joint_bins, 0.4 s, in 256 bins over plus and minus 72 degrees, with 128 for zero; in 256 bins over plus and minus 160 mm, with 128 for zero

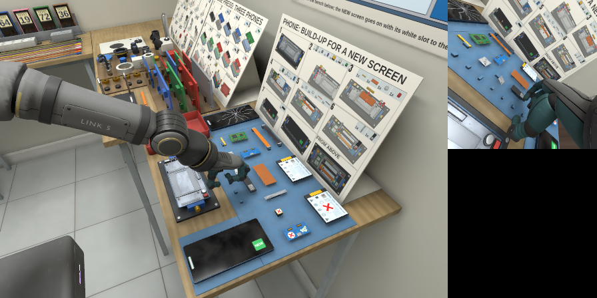R joints 104 -44 117 110 54 21 -10, 515 163 37, -1 0 -100, 100 -8 -1, 23, tips 14 15 91, 13 64 91, 5 37 62. Torso joints 476. Base. Camera 366 -216 508, 26 70 -66, 92 -39 -5

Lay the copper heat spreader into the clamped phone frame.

153 105 134 89 130 141 136 72 128 128 128 128 128 128 128 128 128 128 128 128 128
